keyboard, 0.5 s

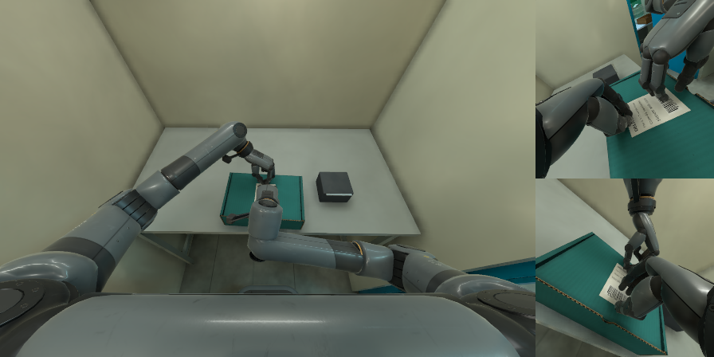R -13 564 293, 1 99 12, 7 -12 99, 20, tips 17 28 123, 25 65 125, 6 65 125, -13 40 67. L -13 572 394, 6 96 -27, -99 8 6, 0, tips 18 -41 121, 24 -53 125, 6 -48 122, -13 -41 61. Base. Head 0 54. Camera 678, 0 81 58, 100 0 0

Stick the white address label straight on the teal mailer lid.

R> a3 r5 s40 i12 q1 l1 L> a3 r14 w1
